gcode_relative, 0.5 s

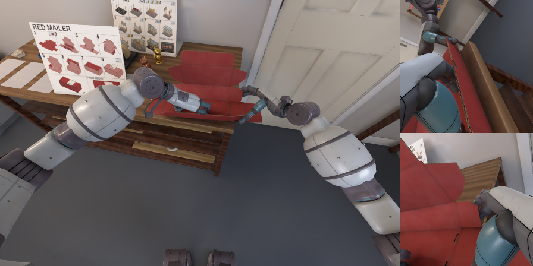R 713 -169 809, 6 81 -58, 100 -8 0, 119, tips 20 -29 144, 30 150 140, 6 135 153. L 682 51 800, 40 -8 -91, 10 99 -4, 102, tips 15 2 153, 28 -123 155, 6 -119 154. Base. Camera 212 2 1346, 54 2 -84, 3 -100 0

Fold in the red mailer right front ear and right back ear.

T1 G91 G1 X0.8 Y1.5 Z3.6
T1 M100 (thumb) 0.3 4.6 1.3
T1 M100 (index) 0.1 -4.5 2.2
T1 M100 (middle) 0.0 -6.5 -0.5
T2 G91 G1 X0.0 Y0.0 Z0.0 A0.0 B0.0 C0.0 S102.8
